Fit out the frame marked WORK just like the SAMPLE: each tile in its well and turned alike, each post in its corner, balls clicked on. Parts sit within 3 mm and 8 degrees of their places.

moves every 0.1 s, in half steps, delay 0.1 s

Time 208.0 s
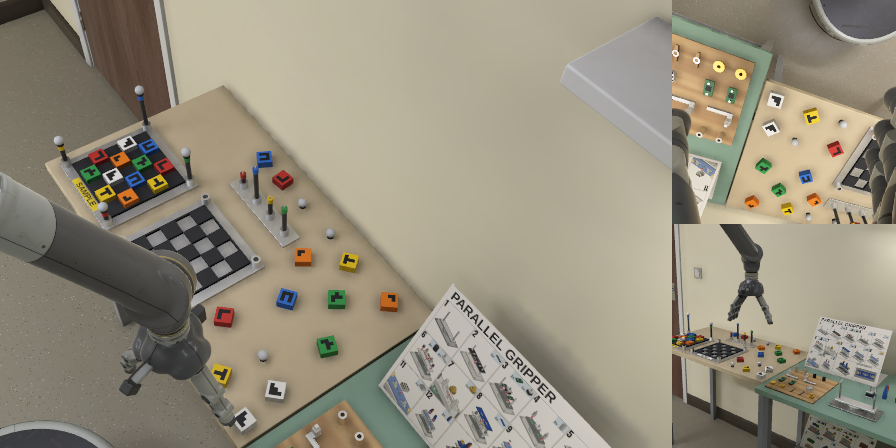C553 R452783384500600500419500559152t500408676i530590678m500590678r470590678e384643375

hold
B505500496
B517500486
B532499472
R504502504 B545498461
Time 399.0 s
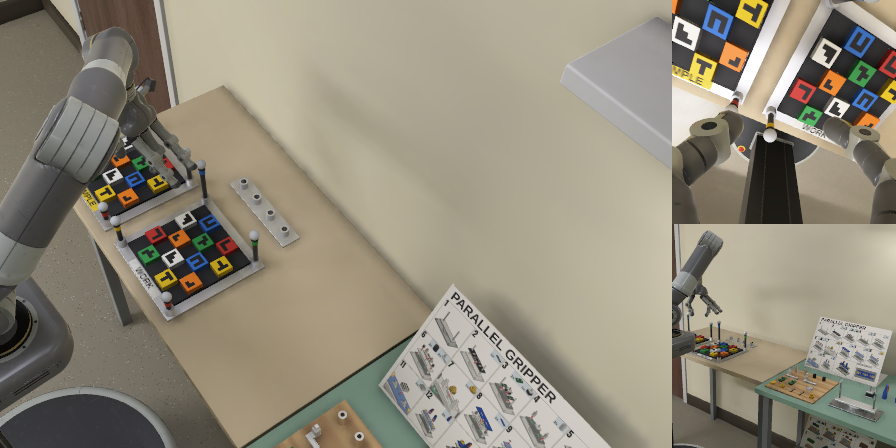C553 R407811531503600496589495455069t500453676i530625657m500545679r470625657e415706442

R508490512
hold
hold
hold
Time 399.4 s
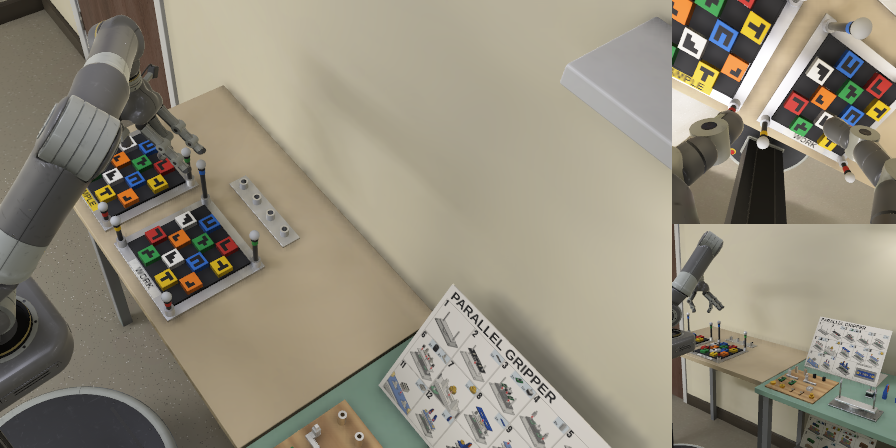C553 R410808534504600498592495460069t500453676i530625657m500545679r470625657e416707443

hold
hold
hold
hold
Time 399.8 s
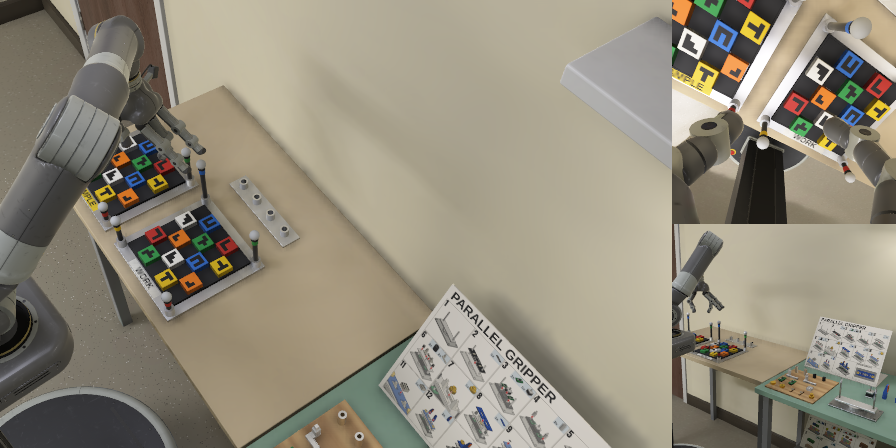C553 R410808534504600498591495460069t500453676i530625657m500545679r470625657e416707443

hold
hold
hold
hold
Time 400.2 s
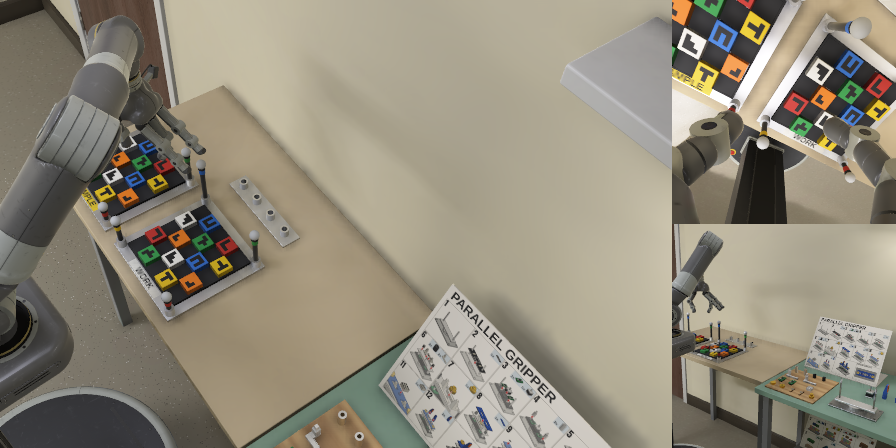C553 R410808534504600498591495460069t500453676i530625657m500545679r470625657e415707443

done
